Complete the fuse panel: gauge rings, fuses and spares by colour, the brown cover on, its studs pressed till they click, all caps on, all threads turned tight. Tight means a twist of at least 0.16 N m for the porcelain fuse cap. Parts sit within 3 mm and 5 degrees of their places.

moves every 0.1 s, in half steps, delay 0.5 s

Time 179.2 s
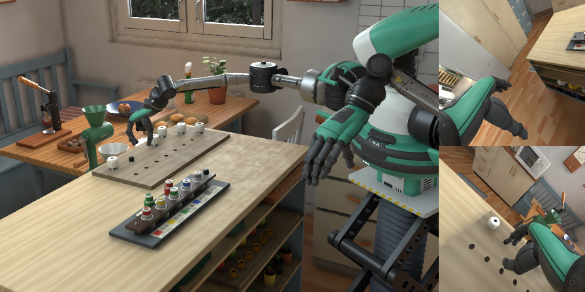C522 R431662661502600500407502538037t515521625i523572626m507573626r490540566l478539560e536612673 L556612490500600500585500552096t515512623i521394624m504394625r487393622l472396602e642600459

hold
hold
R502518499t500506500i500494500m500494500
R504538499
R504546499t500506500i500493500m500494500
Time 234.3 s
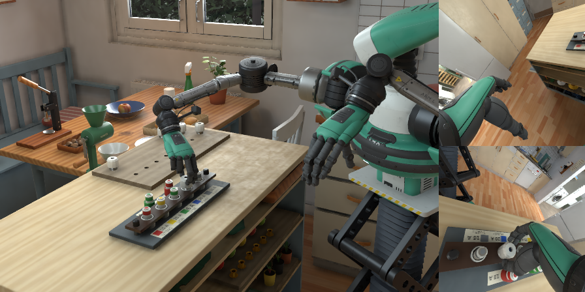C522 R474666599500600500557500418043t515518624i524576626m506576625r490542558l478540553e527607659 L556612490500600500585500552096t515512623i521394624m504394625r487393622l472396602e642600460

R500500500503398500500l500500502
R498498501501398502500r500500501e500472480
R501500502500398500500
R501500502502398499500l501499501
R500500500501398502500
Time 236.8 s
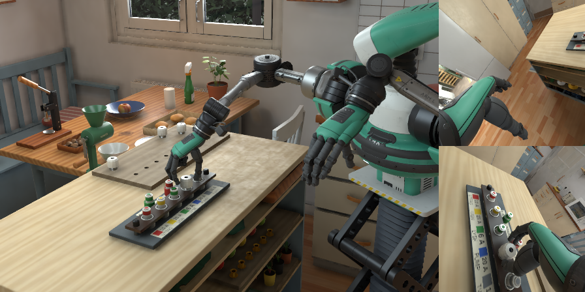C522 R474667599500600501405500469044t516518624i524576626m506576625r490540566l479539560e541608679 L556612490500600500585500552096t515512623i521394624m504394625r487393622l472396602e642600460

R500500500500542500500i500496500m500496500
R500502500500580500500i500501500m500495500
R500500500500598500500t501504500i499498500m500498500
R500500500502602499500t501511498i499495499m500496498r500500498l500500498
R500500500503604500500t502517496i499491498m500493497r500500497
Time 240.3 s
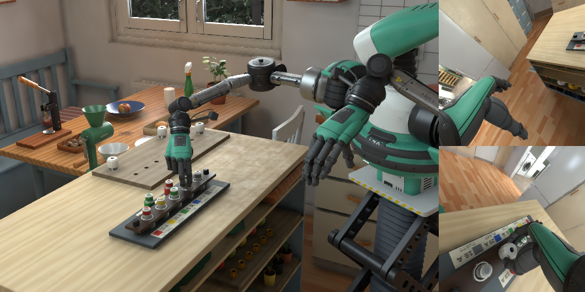C522 R474668599501600499500499400031t514523624i524568625m506569625r490543556l478541551e536610673 L556612490500600500585500552096t515512623i521394624m504394625r487393622l472396602e642600460

R498496501500414500500t500497500i500501500m500502500
R497494500500396500500t500496500i500503500m500504500
R499496498502392499500t500498500
R502494499502390499500
R502496499502390499500
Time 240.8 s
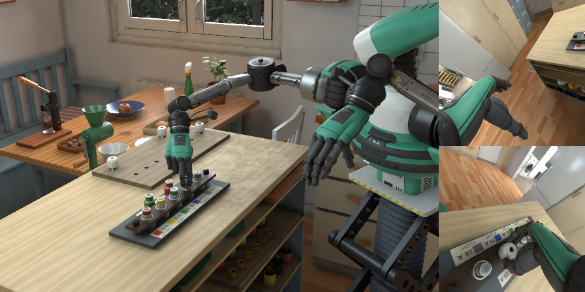C522 R474668599500600500508500400035t515522624i525571626m506572626r490543556l478541551e535609673 L556612490500600500585500552096t515512623i521394624m504394625r487393622l472396602e642600459

R502496499502392499500i500502500r500498502l500499501
R502496499502392499500r500499504l500499503
R502498499502392499500i499501500r500498507l501497504e493482435
R500498500503392500500l501499505
R500498500503392500500r500500504e502468479
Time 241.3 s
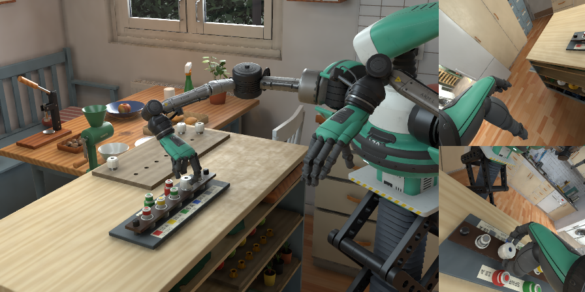C522 R473667599499600499587500451042t514518624i525574626m506576626r490543556l478541551e523608650 L556613490500600500585500552096t515512623i521394624m504394625r487393622l472396602e642600460

R500500500502390499500t501499501r500500502l500500503
R500500500502390499500r500500502
R501500502500392500500l500500502
R501500502500392500500r500500502
R500498500500392500500r500499501e515472554
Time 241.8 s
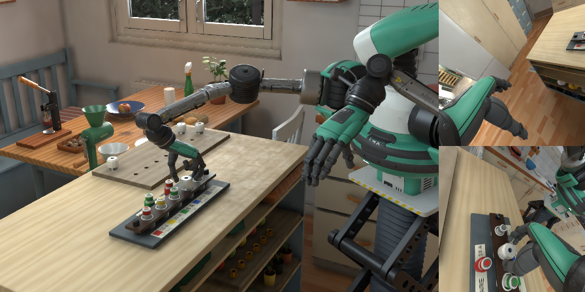C522 R474666599500600499588501548043t514518624i524576626m506576626r490541563l479539556e519606631 L556613490500600500585500552096t515512623i521394624m504394625r487393622l472396602e642600460

R502500499500392500500
R502502499500394500500
R502504499500394500500
R502504499497392500500e533532598
R502504499497392500500
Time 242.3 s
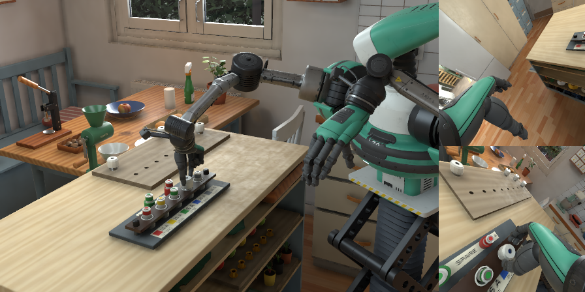C522 R473666599501600500504500600044t515517625i524576626m506576626r490541566l478539559e521598637 L556612490500600500585500552096t515512623i521394624m504394625r487393622l472396602e642600459

R501504502498394501500
R501504502497394500500
R501504502497400500500
R498500501498438501500
hold
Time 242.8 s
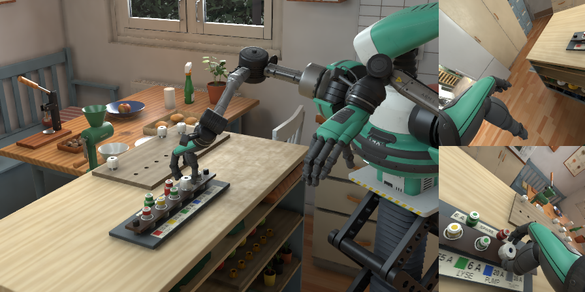C522 R474667599501600500417501555044t515517625i524575626m506576626r490540566l478539559e527598658 L556613490500600500585500552096t515512623i521394624m504394625r487393622l472396602e642600459

hold
hold
R501504502t500504500i500496500m500497500
R501506502t500506500i500494500m500494500
Ri500494500
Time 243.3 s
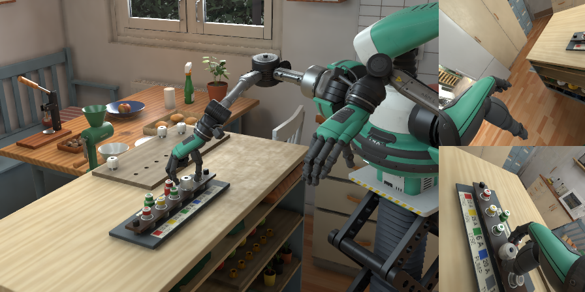C522 R474668599500600501402500480044t515517625i524575626m506576626r490540566l478539559e539607677 L556612490500600500585500552096t515512623i521394624m504394625r487393622l472396602e642600460

R500502500500506500500t500506500i500494500m500494500
R500502500500544500500t500501500i500499500m500494500
R500502500500586500500t500505499i500497499m500498499
R500502500502606499500t501514496i499493498m500494497r500501498l500500498
R500502500503608500500t502523494i498489497m500490496r500500497l501500497
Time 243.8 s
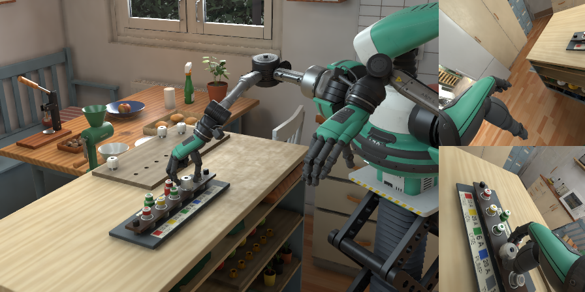C522 R474668599500600500402500481036t515521625i524571626m506572626r490540566l478539559e540607678 L556612490500600500585500552096t515512623i521394624m504394625r487393622l472396602e642600459

R498500501503610500500t503525493i498488497m500489496r500500497
R498500501503610500500m500488496r500500497l501501497
R500500503503610500500r500500497
R501500502503608500500m499489496r500500497l500500498
R501500502502608499500r500500497l500500498e481500424
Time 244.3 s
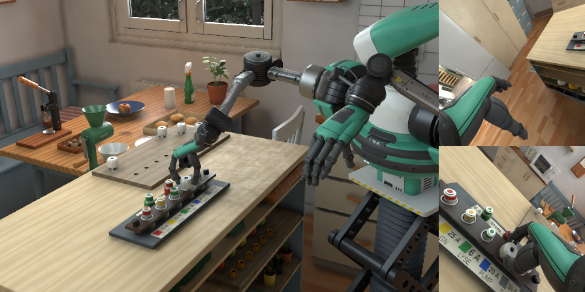C522 R474669599501600499409501542032t515523624i524569625m506570625r490541565l478539558e532603668 L556612490500600500585500552096t515512623i521394624m504394625r487393622l472396602e642600460

R501500502500608500500e485492426
R498500501501608502500t504524493r500501497l500501498
R498500501501608502500e491520452
R500500500500608500500
R500500500500608500500i499488497r499501499l500501499
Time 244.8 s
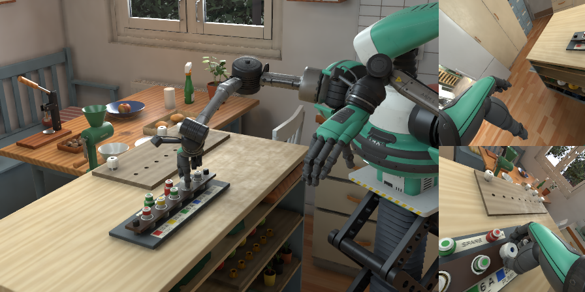C522 R474669599500600500489500599031t515523624i524568625m506569625r491540560l479540554e521603645 L556612490500600500585500552096t515512623i521394624m504394625r487393622l472396602e642600460

R498500501500606500500
R500500503500606500500
R500500503500608503500r500502499
R500500503500608503500e509500576
R500500503498608501500
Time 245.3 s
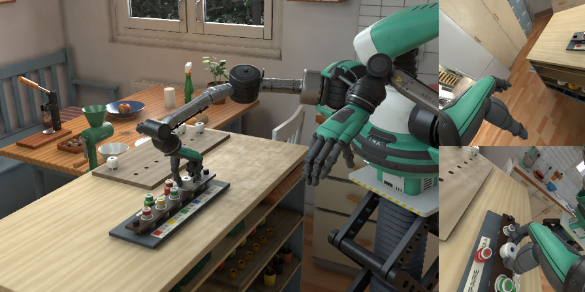C522 R474669599500600500579500561030t515524624i524569625m506569625r491541557l479541552e519605630 L556612490500600500585500552096t515512623i521394624m504394625r487393622l472396602e642600460

R498502501498608501500
R498502501500608503500
R500500503500608503500
R500500503500608503500
R498500501498602504500
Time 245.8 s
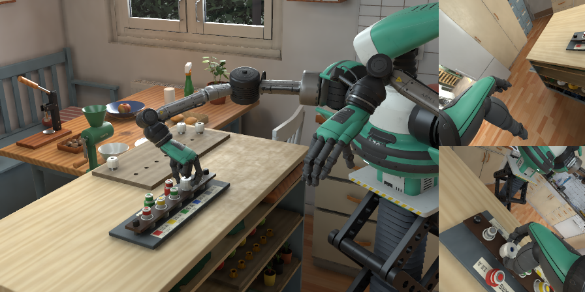C522 R474669599500600501589500455030t515524624i524569626m506569625r490543556l478542551e521609644 L556613490500600500585500552096t515512623i521394624m504394625r487393622l472396602e642600459

R499500498497564502500t510522494m500486495
R497500500497524502500
Rt514522494
hold
Rt512517496i497491497m499490496
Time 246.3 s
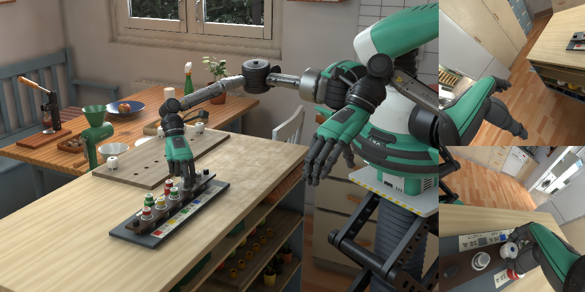C522 R474669599501600501511501401029t509525624i526568625m506570625r490543556l478542551e534610671 L556612490500600500585500552096t515512623i521394624m504394625r487393622l472396602e642600459

Rt504506499i499497499m500497499
R497502500t500499500i500501500m500501500
Rt500499500i500501500m500501500
R498502501t500498500i500501500m500502500
R498500501501500502500t500498500i499502500m500503500
Rt501495500i499507500m500505500r500499501l500499501
R500492500t504490501i500513500m500510500r500499502l500500503
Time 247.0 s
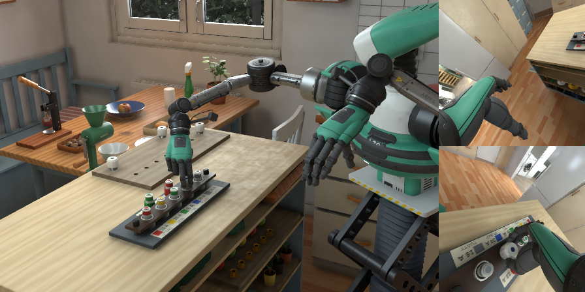C522 R474669599501600499501499400030t509525624i526568625m507571625r490543556l478542551e535610673 L556612490500600500585500552096t515512623i521394624m504394625r487393622l472396602e642600459

R500482500t505490501i498512500r500498506l500499503
R500472500i498506500m499505500r500499504l501498506
R501470502500492500500t503497500r500497504
R501478502500454500500i499499500r500498504l500500503
R500490500500414500500l500500502
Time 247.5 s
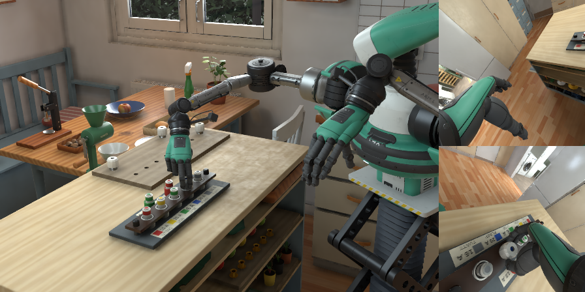C522 R473669599500600500501500400041t509520624i526574626m507576625r490543556l478541552e535610673 L556612490500600500585500552096t515512623i521394624m504394625r487393622l472396602e642600459

R498496497502394499500e441490405
R499496496502388499500r500501501
R500494497499388498500r500501501
R502496499500390497500r500501501
R502496499502394499500
